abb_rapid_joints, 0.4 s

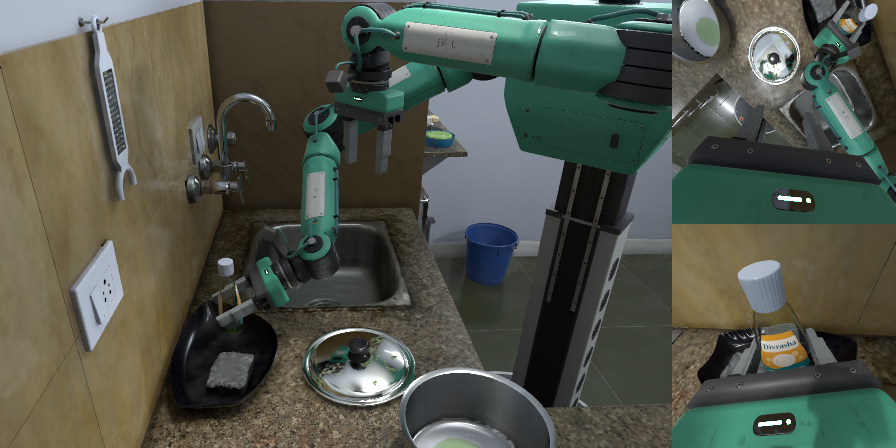R joints 51 43 -83 82 -12 -66 -74, 742 -389 947, 81 -46 -38, -49 -87 0, 64. L joints 97 -11 -88 69 96 -93 -104, 549 -208 1235, 1 0 -100, -7 -100 0, 59. Torso joints 812. Camera 1190 297 1518, -67 -60 -44, -67 74 1
T_ROB_R: MoveAbsJ [51.0,42.9,-82.7,82.0,-11.5,-66.0,-73.8], vmax, fine, tool0;
T_ROB_R: g_MoveTo 63.9;
T_ROB_L: MoveAbsJ [97.2,-10.9,-87.6,68.6,95.7,-93.2,-104.1], vmax, fine, tool0;
T_ROB_L: g_MoveTo 58.6;
Set_torso [812.0];

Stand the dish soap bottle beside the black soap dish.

T_ROB_R: MoveAbsJ [48.8,38.6,-82.8,72.3,-14.4,-62.1,-70.0], vmax, fine, tool0;
T_ROB_R: g_MoveTo 54.3;
